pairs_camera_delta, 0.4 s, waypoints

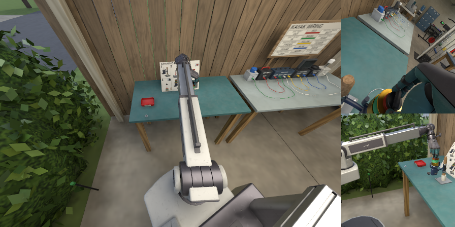R 187 -263 970, 0 63 77, 100 2 -2, 30, tips 15 22 122, 24 68 124, 6 67 123, -9 32 78, -19 32 70. Base. Camera 826, 0 -64 -77

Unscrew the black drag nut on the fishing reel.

position x=+0 y=+0 z=+0 grip=-21 thumb thumb_x=+5 thumb_y=+39 thumb_z=-19 index index_x=-3 index_y=-22 index_z=-8 middle middle_x=-1 middle_y=-19 middle_z=-10 ring ring_x=+0 ring_y=-2 ring_z=-6 little little_x=+2 little_y=-1 little_z=-6 | base forward=+0 left=+0 turn_left=+0.0
